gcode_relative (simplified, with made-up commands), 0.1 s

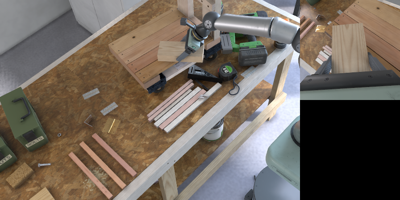R 636 196 1179, 49 37 -79, 60 -80 0, 89. Base. Camera -178 961 2347, 49 -33 -80, -68 -72 -12

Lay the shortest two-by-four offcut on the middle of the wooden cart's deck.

G91 G1 X23.5 Y-4.6 Z-1.5 A-0.1 B0.0 C-2.1 S78.5
